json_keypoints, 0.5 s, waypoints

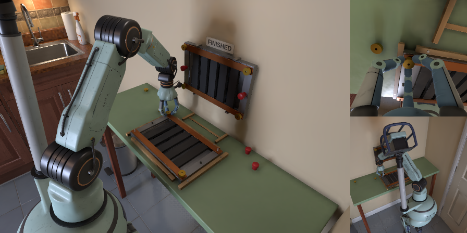R 463 220 45, 0 0 -100, -33 -94 0, 21, tips 0 -18 146, 16 8 147, -18 8 147. Base. Camera -67 -503 677, 50 63 -59, 78 -63 -2
{"arm": {"points": [462.7, 219.7, 165.4, 469.9, 238.8, 45.4, 456.5, 200.2, 45.4], "thumb": [0.0, -17.6, 146.4], "index": [16.2, 8.2, 146.8], "middle": [-17.5, 8.5, 146.9]}, "base": [0.0, 0.0, 0.000]}

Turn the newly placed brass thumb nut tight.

{"arm": {"points": [463.9, 215.2, 165.8, 452.4, 238.7, 46.1, 475.7, 194.7, 45.6], "thumb": [0.0, -21.7, 146.7], "index": [20.0, 10.2, 146.9], "middle": [-20.9, 10.6, 147.0]}, "base": [0.0, -0.1, 0.000]}
